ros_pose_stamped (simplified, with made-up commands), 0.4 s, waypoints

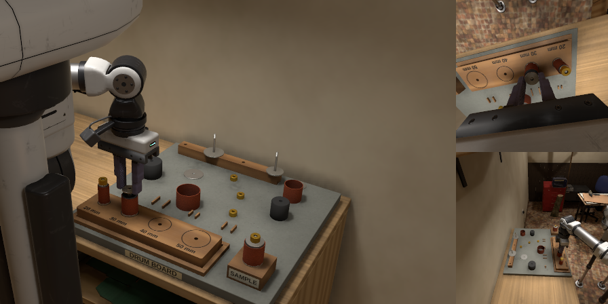R 534 57 920, 0 0 -100, 1 100 0, 27. Base. Camera -163 -486 1455, 80 38 -46, 46 -89 7
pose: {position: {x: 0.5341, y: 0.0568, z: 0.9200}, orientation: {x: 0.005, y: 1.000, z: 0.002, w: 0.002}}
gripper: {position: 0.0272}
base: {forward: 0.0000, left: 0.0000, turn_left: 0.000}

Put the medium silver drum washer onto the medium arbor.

pose: {position: {x: 0.5342, y: 0.0569, z: 0.9101}, orientation: {x: 0.004, y: 1.000, z: 0.002, w: 0.002}}
gripper: {position: 0.0220}
base: {forward: -0.0002, left: -0.0001, turn_left: 0.000}
